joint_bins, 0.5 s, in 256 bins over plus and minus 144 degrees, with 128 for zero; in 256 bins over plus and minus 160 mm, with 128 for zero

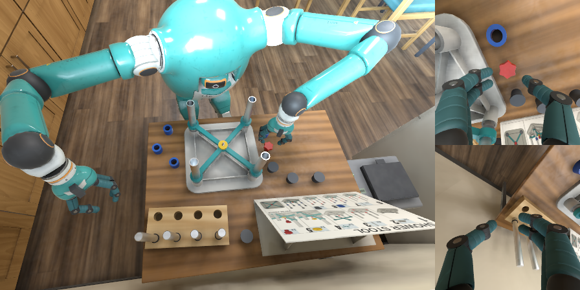R joints 3 92 47 105 97 -88 -92, 459 -476 205, 30 11 -95, -35 94 0, 36, tips 0 -27 145, 12 27 147, -12 27 147. L joints 133 66 -103 127 -85 67 138, 414 130 81, 0 0 -100, 61 80 0, 50, tips 0 34 145, 12 -33 146, -12 -33 146. Torso joints 314. Base. Camera 669 -243 787, -40 20 -89, 38 92 4

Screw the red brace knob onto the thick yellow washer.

128 128 128 128 128 128 128 74 128 128 128 128 128 128 128 128 128 126 127 127 128 126 127 129 101 128 128 128 128 128 128 128 128 128 128 128 128 128
